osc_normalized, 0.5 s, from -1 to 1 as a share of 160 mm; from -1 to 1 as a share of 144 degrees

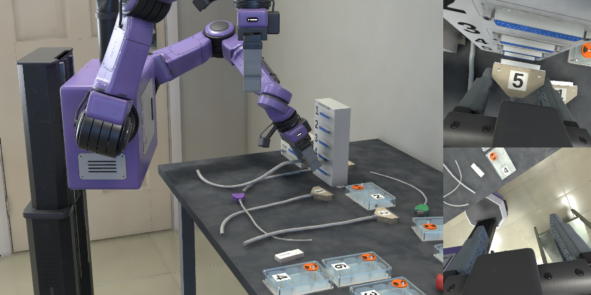R 379 -448 432, 0 0 -100, 0 -100 0, 94. L 539 166 69, 46 17 -87, 35 -94 0, 69. Base. Camera 367 -1638 690, -3 95 -31, 100 3 -1

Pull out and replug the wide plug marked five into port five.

[0.000, -0.002, -0.001, 0.000, 0.000, 0.000, -1.00, 0.027, 0.012, -0.203, 0.002, -0.002, 0.000, -0.25, 0.000, 0.000, 0.000]
